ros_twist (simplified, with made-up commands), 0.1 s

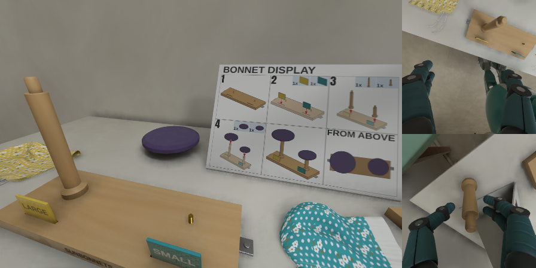R 542 -504 92, 17 17 -97, -70 71 0, 52, tips 0 -35 145, 12 34 146, -12 34 147. L 350 344 353, 0 0 -100, 1 -100 0, 126, tips 0 75 145, 12 -74 147, -12 -74 147. Base. Head 0 23. Camera 199 0 264, 92 0 -39, 0 -100 0

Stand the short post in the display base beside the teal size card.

right_twist: {linear: {x: 0.000, y: 0.000, z: -0.004}, angular: {x: 0.00, y: 0.00, z: 0.00}}
right_gripper: {position: 0.044}
right_thumb: {thumb_x: 0.000, thumb_y: 0.025, thumb_z: 0.000}
right_index: {index_x: 0.000, index_y: -0.024, index_z: 0.000}
right_middle: {middle_x: 0.000, middle_y: -0.025, middle_z: 0.000}
left_twist: {linear: {x: 0.000, y: 0.000, z: 0.000}, angular: {x: 0.00, y: 0.00, z: 0.00}}
left_gripper: {position: 0.126}
left_thumb: {thumb_x: 0.000, thumb_y: 0.000, thumb_z: 0.000}
left_index: {index_x: 0.000, index_y: 0.000, index_z: 0.000}
left_middle: {middle_x: 0.000, middle_y: 0.000, middle_z: 0.000}
cmd_vel: {linear: {x: 0.000, y: 0.000}, angular: {z: 0.00}}
head: {pan: 0.00, tilt: 0.00}
